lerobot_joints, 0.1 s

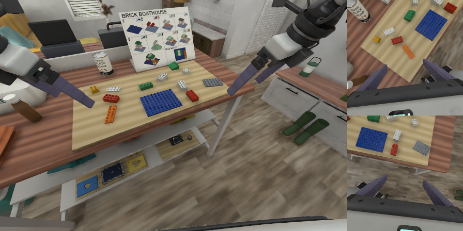R joints 78 58 -48 108 -94 104 21, 486 -277 156, 31 15 -94, 43 -90 0, 128. L joints 73 58 -41 113 -94 107 23, 466 276 156, 31 -15 -94, -43 -90 0, 128. Torso joints 366. Base. Camera 147 -7 404, 66 -5 -75, -8 -100 0
{"right_j1.pos": 78.1, "right_j2.pos": 57.5, "right_j3.pos": -48.1, "right_j4.pos": 108.3, "right_j5.pos": -94.2, "right_j6.pos": 103.6, "right_j7.pos": 21.1, "right_grip.pos": 100, "left_j1.pos": 72.6, "left_j2.pos": 57.9, "left_j3.pos": -40.8, "left_j4.pos": 112.9, "left_j5.pos": -94.4, "left_j6.pos": 106.8, "left_j7.pos": 23.2, "left_grip.pos": 100, "t1.pos": 366.3, "forward.pos": 0.0, "left.pos": 0.0, "turn_left.pos": 0.0}

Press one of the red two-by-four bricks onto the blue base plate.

{"right_j1.pos": 78.1, "right_j2.pos": 57.3, "right_j3.pos": -48.2, "right_j4.pos": 108.2, "right_j5.pos": -94.3, "right_j6.pos": 103.7, "right_j7.pos": 21.1, "right_grip.pos": 100, "left_j1.pos": 72.6, "left_j2.pos": 58.0, "left_j3.pos": -40.7, "left_j4.pos": 112.6, "left_j5.pos": -94.3, "left_j6.pos": 106.8, "left_j7.pos": 22.9, "left_grip.pos": 100, "t1.pos": 366.4, "forward.pos": 51.4, "left.pos": 1.1, "turn_left.pos": 2.2}
